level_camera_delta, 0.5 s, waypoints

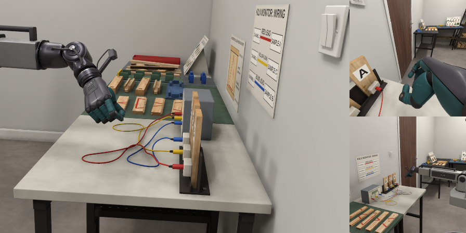R -116 295 954, 65 76 2, 3 0 -100, 6, tips 17 30 104, 18 66 105, 6 36 86, -8 31 78, -18 32 70. Base. Camera 467, 2 28 96, 100 -6 0

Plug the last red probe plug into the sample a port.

done
